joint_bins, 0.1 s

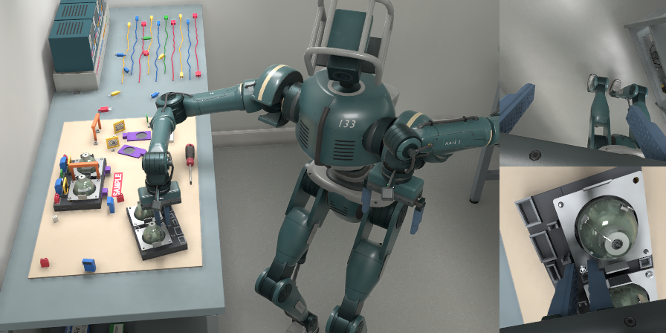R joints 70 57 -70 97 -100 95 -15, 474 -309 50, 0 0 -100, 80 -60 0, 13. L joints -13 128 36 105 131 -96 33, 365 316 323, 0 0 -100, 0 -100 0, 110. Torso joints 368. Base. Camera 1443 740 1339, -63 -48 -61, -60 80 -1

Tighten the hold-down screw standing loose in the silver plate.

129 128 127 128 128 127 88 51 128 128 128 128 128 128 128 255 128 128 128 128
